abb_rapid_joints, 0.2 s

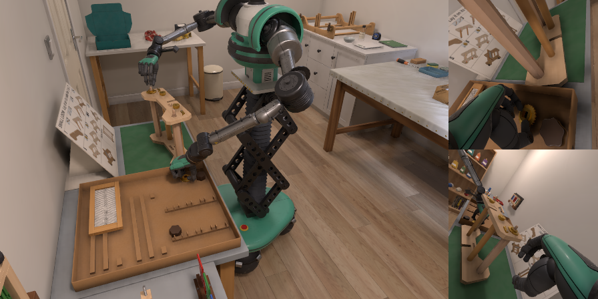R joints 41 74 -56 111 126 -32 -60, 447 -166 229, 19 40 -90, 43 79 45, 34, tips 15 22 124, 24 71 125, 7 71 126, -10 41 66, -22 39 60. L joints 32 71 -66 93 97 -26 -42, 410 313 10, 0 0 -100, -71 70 0, 11, tips 18 -29 107, 18 -64 108, 6 -45 63, -10 -43 55, -22 -42 50. Torso joints 365. Base. Camera 565 1252 750, -27 -80 -54, -95 32 0
T_ROB_R: MoveAbsJ [41.2,73.7,-56.0,111.1,125.9,-31.7,-60.5], vmax, fine, tool0;
T_ROB_R: g_MoveTo 34.0;
T_ROB_R: Set_thumb [15.2,22.0,124.4];
T_ROB_R: Set_index [23.7,71.2,125.1];
T_ROB_R: Set_middle [6.6,70.9,125.5];
T_ROB_R: Set_ring [-9.9,40.5,65.6];
T_ROB_R: Set_little [-21.7,38.7,59.7];
T_ROB_L: MoveAbsJ [31.7,70.7,-66.5,93.3,96.5,-25.6,-42.0], vmax, fine, tool0;
T_ROB_L: g_MoveTo 10.6;
T_ROB_L: Set_thumb [17.7,-28.8,106.7];
T_ROB_L: Set_index [17.7,-63.7,107.6];
T_ROB_L: Set_middle [6.2,-45.1,63.2];
T_ROB_L: Set_ring [-9.9,-43.3,55.5];
T_ROB_L: Set_little [-21.9,-41.8,50.4];
Set_torso [364.6];
Set_base [0.0,0.0,0.0];

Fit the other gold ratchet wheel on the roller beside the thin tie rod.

T_ROB_R: g_MoveTo 34.2;
T_ROB_R: Set_thumb [15.2,22.3,124.4];
T_ROB_R: Set_index [23.7,71.5,125.1];
T_ROB_R: Set_middle [6.4,71.0,125.0];
T_ROB_R: Set_ring [-9.9,40.6,65.6];
T_ROB_R: Set_little [-21.5,38.8,59.7];
T_ROB_L: MoveAbsJ [31.9,71.3,-66.4,94.2,96.2,-26.0,-41.2], vmax, fine, tool0;
T_ROB_L: g_MoveTo 0.0;
T_ROB_L: Set_thumb [17.3,-33.1,104.8];
T_ROB_L: Set_index [18.8,-57.5,105.1];
T_ROB_L: Set_middle [6.2,-45.1,63.1];
T_ROB_L: Set_ring [-10.2,-42.8,55.7];
T_ROB_L: Set_little [-21.3,-41.3,50.7];
